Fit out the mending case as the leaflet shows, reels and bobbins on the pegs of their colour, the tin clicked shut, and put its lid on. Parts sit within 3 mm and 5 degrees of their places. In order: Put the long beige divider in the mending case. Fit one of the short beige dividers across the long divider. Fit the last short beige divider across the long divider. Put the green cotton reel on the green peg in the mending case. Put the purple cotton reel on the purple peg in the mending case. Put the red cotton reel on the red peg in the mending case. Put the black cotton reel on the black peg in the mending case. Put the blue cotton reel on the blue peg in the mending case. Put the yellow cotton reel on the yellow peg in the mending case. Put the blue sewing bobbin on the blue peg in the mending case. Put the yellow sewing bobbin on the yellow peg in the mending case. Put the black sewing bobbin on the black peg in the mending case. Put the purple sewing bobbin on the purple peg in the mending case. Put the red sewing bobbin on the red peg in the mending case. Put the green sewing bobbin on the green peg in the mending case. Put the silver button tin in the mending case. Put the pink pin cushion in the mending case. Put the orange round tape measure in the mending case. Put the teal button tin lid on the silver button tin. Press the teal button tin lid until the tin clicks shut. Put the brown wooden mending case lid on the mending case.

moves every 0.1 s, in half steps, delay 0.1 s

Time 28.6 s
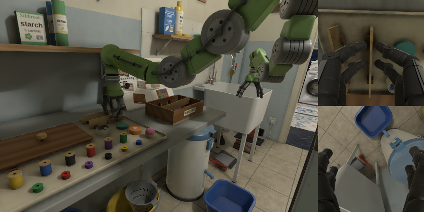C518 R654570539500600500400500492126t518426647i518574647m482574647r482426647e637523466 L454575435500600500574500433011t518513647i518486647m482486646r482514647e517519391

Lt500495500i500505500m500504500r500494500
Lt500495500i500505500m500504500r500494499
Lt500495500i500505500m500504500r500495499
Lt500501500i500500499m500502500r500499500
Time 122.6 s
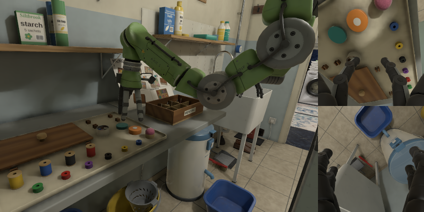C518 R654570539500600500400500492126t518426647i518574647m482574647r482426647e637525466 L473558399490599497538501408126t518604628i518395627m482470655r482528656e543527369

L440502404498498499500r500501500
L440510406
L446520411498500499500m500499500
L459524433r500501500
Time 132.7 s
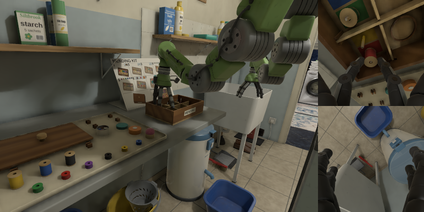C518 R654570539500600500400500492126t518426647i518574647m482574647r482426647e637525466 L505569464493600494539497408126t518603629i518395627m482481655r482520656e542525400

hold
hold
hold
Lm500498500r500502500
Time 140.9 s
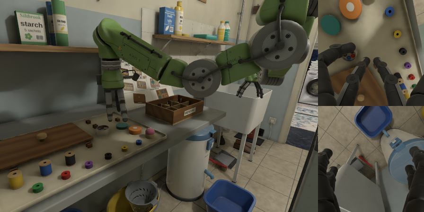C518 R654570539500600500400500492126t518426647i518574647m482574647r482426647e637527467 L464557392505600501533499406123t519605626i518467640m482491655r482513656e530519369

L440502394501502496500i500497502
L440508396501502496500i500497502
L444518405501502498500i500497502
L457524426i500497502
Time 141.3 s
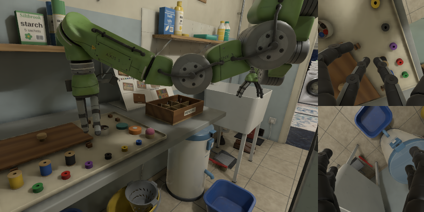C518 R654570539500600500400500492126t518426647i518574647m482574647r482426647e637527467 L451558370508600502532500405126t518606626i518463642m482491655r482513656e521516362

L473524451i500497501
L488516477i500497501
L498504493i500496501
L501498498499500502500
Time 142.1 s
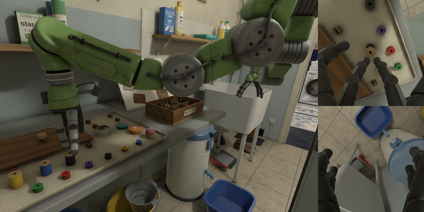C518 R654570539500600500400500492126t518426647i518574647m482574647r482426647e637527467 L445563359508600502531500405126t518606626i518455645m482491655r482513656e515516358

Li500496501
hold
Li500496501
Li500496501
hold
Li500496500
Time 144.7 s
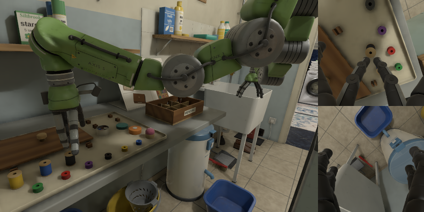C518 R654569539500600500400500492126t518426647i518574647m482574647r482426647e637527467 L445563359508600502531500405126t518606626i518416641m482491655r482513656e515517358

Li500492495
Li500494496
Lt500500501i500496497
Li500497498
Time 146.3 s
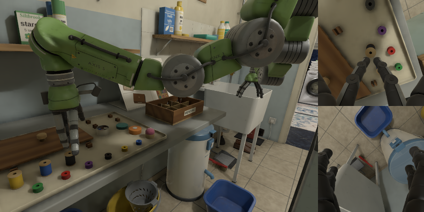C518 R654569539500600500400500492126t518426647i518574647m482574647r482426647e637527467 L445563359508600502531500405126t518604627i518397629m482491655r482513656e515517358

Li500498498m500495500r500505500
hold
hold
Lm500495500r500505500
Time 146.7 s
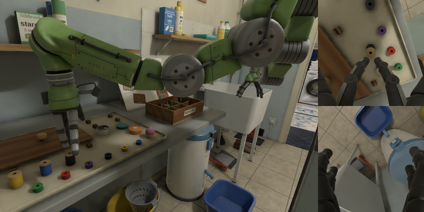C518 R654569539500600500400500492126t518426647i518574647m482574647r482426647e637527467 L445563359508600502531500405126t518604627i518396628m482489655r482515656e515517358

Lm500495500r500505500
Lm500495500r500505500
Lm500495500r500505500
Lm500495500r500505500
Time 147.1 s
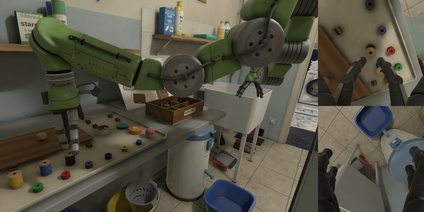C518 R654569539500600500400500492126t518426647i518574647m482574647r482426647e637527467 L445563359508600502531500405126t518604627i518395627m482483655r482521656e515517358

Lt500499501m500495500r500505499
Lm500495500r500505499
Lm500495499r500505499
Lm500495499r500506500
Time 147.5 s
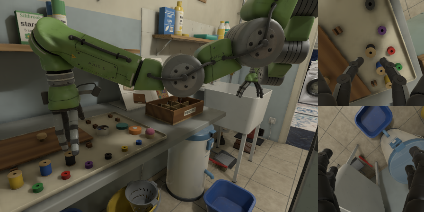C518 R654569539500600500400500492126t518426647i518574647m482574647r482426647e637527467 L445563359508600502531500405126t518604628i518395627m482478655r482526655e515517358

L503500497m500499500r500501500
L504510498m500499500r500501500
L503522500m500499500r500501500
L504532501500502500500m500499500r500501500
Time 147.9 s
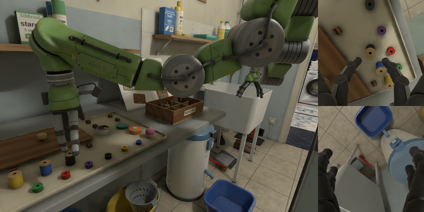C518 R654569539500600500400500492126t518426647i518574647m482574647r482426647e637527467 L445564359508600502531500405126t518603628i518395627m482474655r482530655e516517358

L506536499
L506534499m500499500r500501500
L501524498
L501512498500500500500
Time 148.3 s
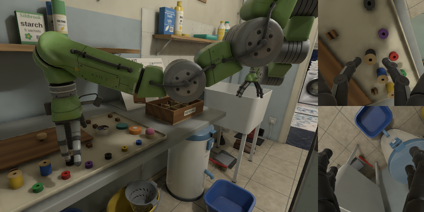C518 R654569539500600500400500492126t518426647i518574647m482574647r482426647e637527467 L446571360508600502531500405126t518603628i518395627m482474655r482531655e517520358

Lm500499500
L501498498r500501500
Lt500501499
Lm500499500
Lm500502500r500498500
hold
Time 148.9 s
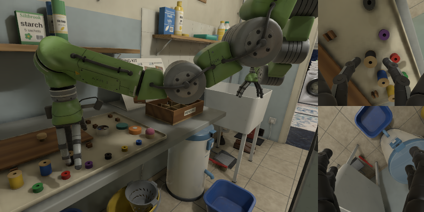C518 R654569539500600500400500492126t518426647i518574647m482574647r482426647e637527467 L446573360508600502531500405126t518604628i518395627m482473655r482531655e517521358

hold
Lm500502500r500498500
Lm500502500r500498500
Lm500502500r500498500
Lm500502500r500498500
Lt500499501m500502500r500498500
Lm500502500r500498500
Lm500502500r500498500
Lm500502500r500498500
Lm500502500r500498500
Lm500502500r500498500
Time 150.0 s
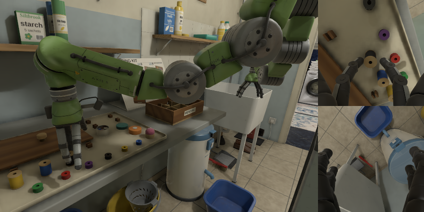C518 R654569539500600500400500492126t518426647i518574647m482574647r482426647e637527467 L446573360508600502531500405126t518603628i518395627m482479654r482525655e517521358

Lm500502500r500498500
Lm500502500r500498500
Lm500502500r500498500
Lm500502500r500498500
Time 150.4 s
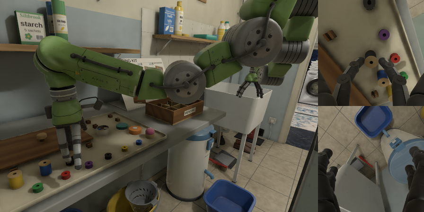C518 R654569539500600500400500492126t518426647i518574647m482574647r482426647e637527467 L446573360508600502530500405126t518603629i518395627m482481655r482523655e517521358

Lm500502500r500498500
Lm500502500r500498500
Lr500498500
hold
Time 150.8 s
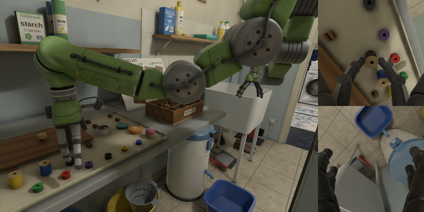C518 R654569539500600500400500492126t518426647i518574647m482574647r482426647e637527467 L446573360508600502530500405126t518603629i518395627m482482655r482522655e517521358

Lr500498500
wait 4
Lm500501500
L501496498
L501478498
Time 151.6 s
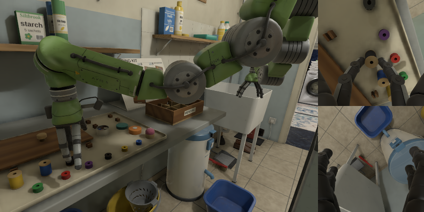C518 R654569539500600500400500492126t518426647i518574647m482574647r482426647e637527467 L446573360508600502530500405126t518603629i518395627m482481655r482521655e517521358

L501456498
L505426504
L511410515
L530420543
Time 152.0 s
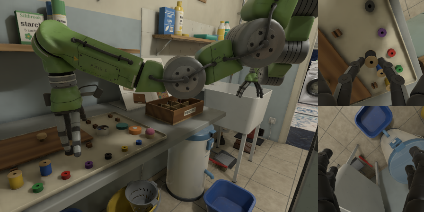C518 R654569539500600500400500492126t518426647i518574647m482574647r482426647e637527467 L446562360508600502531500405126t518603629i518395627m482481655r482521655e517518358

L549446569
L562472588
L566490596
L568500597
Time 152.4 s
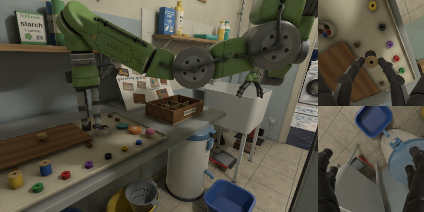C518 R654569539500600500400500492126t518426647i518574647m482574647r482426647e637527467 L456552375507600502531500405126t518603628i518395627m482481655r482521655e523512363

L568502597
L568500597
L569500596
L569500596
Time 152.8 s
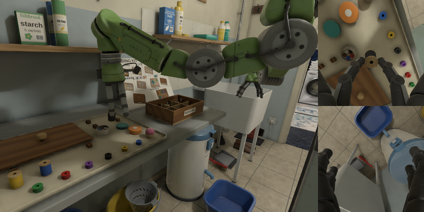C518 R654570539500600500400500492126t518426647i518574647m482574647r482426647e637527467 L469552395508600502531499405126t518603628i518395627m482481655r482521655e533513368

L566502596
L566502596
L566500596
L567498594
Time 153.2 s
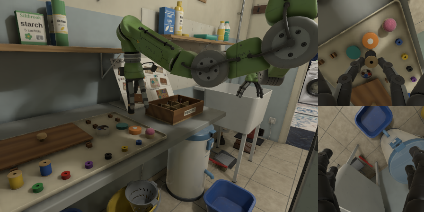C518 R654570539500600500400500492126t518426647i518574647m482574647r482426647e637527467 L483552415508600501531499405126t518603628i518395627m482481655r482521655e538514373

L567498594
L567500594
L565500595
L565500595
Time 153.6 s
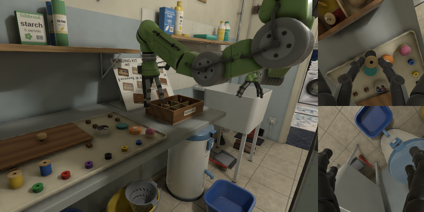C518 R654570539500600500400500492126t518426647i518574647m482574647r482426647e637527467 L496552436508600501531499405126t518603628i518395627m482481655r482521655e541514380

L566498596
L567498594
L566498593
L566498593
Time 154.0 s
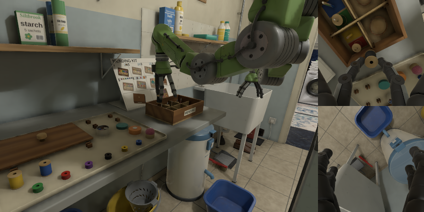C518 R654570539500600500400500492126t518426647i518574647m482574647r482426647e637527467 L510552456508600501531499405126t518603628i518395627m482481655r482521655e542516391

L565498595
L565498595
L565496595
L567496594
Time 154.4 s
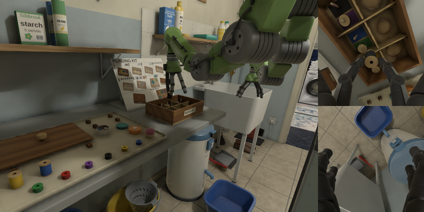C518 R654570539500600500400500492126t518426647i518574647m482574647r482426647e637527467 L523552476508600501530498405126t518603628i518395627m482481655r482521655e544515405

L566498593
L564498592
L558502584
L541516557503498500500
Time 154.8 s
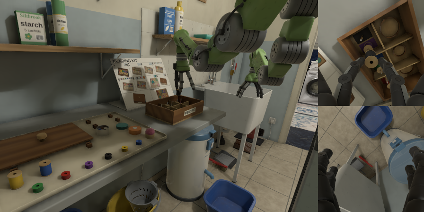C518 R654570539500600500400500492126t518426647i518574647m482574647r482426647e637527466 L536552496508600501530498405126t518603628i518395627m482481655r482521655e547509420

L520530527
L505524507
hold
hold
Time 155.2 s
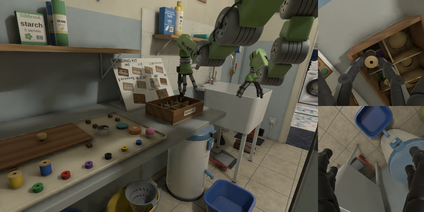C518 R654570539500600500400500492126t518426647i518574647m482574647r482426647e637527466 L540557503508600501531498405126t518603628i518395627m482481655r482521655e550505426

hold
hold
hold
L498498496
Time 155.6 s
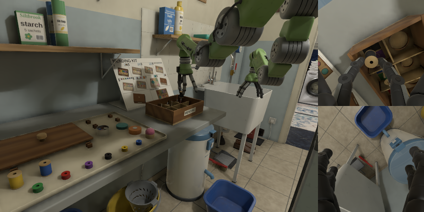C518 R654570539500600500400500492126t518426647i518574647m482574647r482426647e637527466 L540557502508600502531499405126t518603628i518395627m482481655r482521655e550505426

hold
hold
L498496496
hold
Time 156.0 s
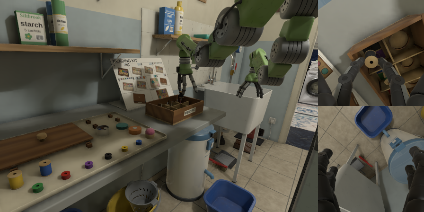C518 R654570539500600500400500492126t518426647i518574647m482574647r482426647e637527466 L540557502508600502531499405126t518603628i518395627m482481655r482521655e549505426

hold
L500502497497500500500
L498504496494500498500
hold
L499502494
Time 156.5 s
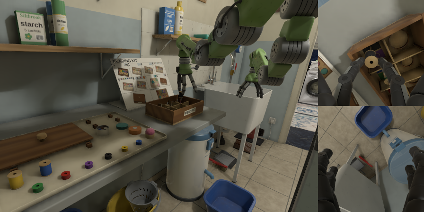C518 R654570539500600500400500492126t518426647i518574647m482574647r482426647e637527466 L540558502509600500531497405126t518603628i518395627m482481655r482521655e549504427

L499506494
L499510494
L501516496
L500524497
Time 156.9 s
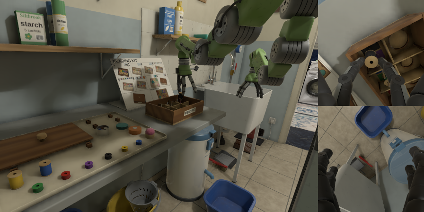C518 R654570539500600500400500492126t518426647i518574647m482574647r482426647e637527466 L539559502510600499531496405126t518603628i518395627m482481655r482521655e549504427

L500536497
L500544497
L501540496
L501530496
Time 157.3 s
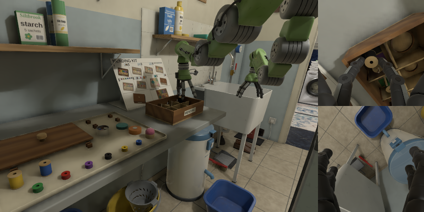C518 R654570539500600500400500492126t518426647i518574647m482574647r482426647e637527466 L539567502509600499531496405126t518603628i518395627m482481655r482521655e549504427

L501516496
hold
hold
hold
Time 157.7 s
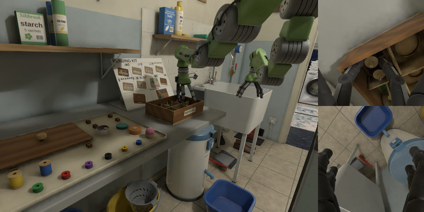C518 R654570539500600500400500492126t518426647i518574647m482574647r482426647e637527466 L539571502509600499531496405126t518603628i518395627m482481655r482521655e549505427

hold
Lm500498500r500502500
hold
Lm500499500r500501500
Lm500499500r500501500
